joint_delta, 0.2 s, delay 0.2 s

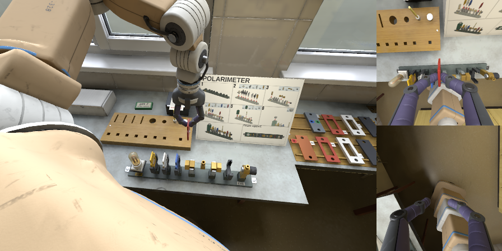R joints 117 55 -120 136 -74 5 -32, 277 -329 212, -1 0 -100, -95 -32 1, 35, tips 0 -26 146, 0 25 147. L joints 118 40 -118 121 -72 13 -67, 338 283 237, 0 1 -100, 59 -81 -1, 0, tips 0 8 145, 0 -8 146. Torso joints 586. Base. Head 41 50. Camera 74 51 651, 48 42 -77, 66 -75 0

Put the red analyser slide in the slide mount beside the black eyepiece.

R499501500500501499499501t500500500i500500500 L433309550406531498612500t500487494i500518491 B500500500
